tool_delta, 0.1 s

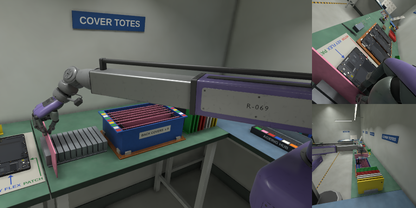R -366 436 700, -7 99 10, -83 0 -55, 0, tips 15 41 122, 23 54 121, 6 54 123, -8 30 74, -16 31 65. Base. Camera 539, 3 38 92, 100 -9 0

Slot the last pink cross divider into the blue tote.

R498500489500500500500t502516493i499493498m499490496r500499496l501499496 B500500500
